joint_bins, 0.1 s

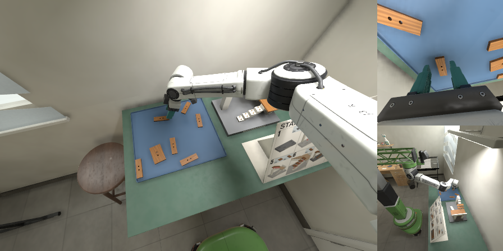R joints 28 73 -106 82 83 -54 -25, 914 155 58, 6 33 -94, -99 17 0, 44. Torso joints 568. Base. Head -17 60. Camera 506 175 612, 48 -15 -87, -29 -96 0

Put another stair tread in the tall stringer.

125 124 128 122 127 130 126 120 128 128 128 128 128 128
